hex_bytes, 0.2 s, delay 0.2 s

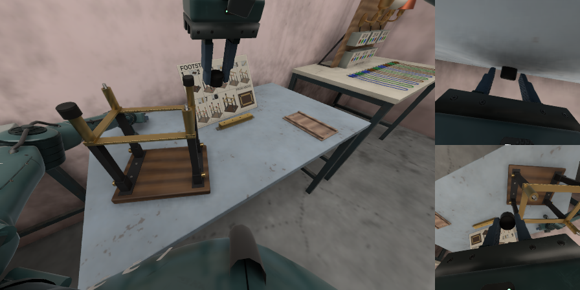R -3 96 318, -11 97 22, -92 -2 -39, 30. L -413 422 687, -8 52 85, -100 0 -10, 51. Base. Head 8 42. Camera 441, 0 67 74, 100 0 0

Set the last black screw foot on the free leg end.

800800800800800800FFF804800803800800800E2A800800800800800
